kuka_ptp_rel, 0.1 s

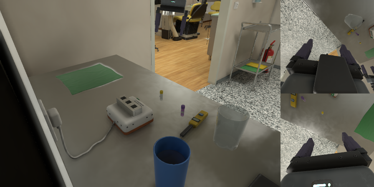R joints 0 107 -10 114 -66 7 -103, 390 -516 283, 17 -2 -98, 62 -77 12, 94. L joints 114 20 -98 127 -66 16 -122, 321 0 335, -2 -17 -98, 62 -78 12, 94. Torso joints 674. Base. Camera 933 45 441, -48 -71 -51, -81 58 -5

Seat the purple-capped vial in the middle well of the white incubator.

R: PTP_REL {A1 0.38, A2 0.07, A3 -0.43, A4 0.01, A5 0.00, A6 0.04, A7 -0.11}
L: PTP_REL {A1 -0.06, A2 -0.11, A3 0.04, A4 0.03, A5 0.06, A6 -0.05, A7 0.16}
SET_base({forward 15.2, left 15.2, turn_left 0.00})
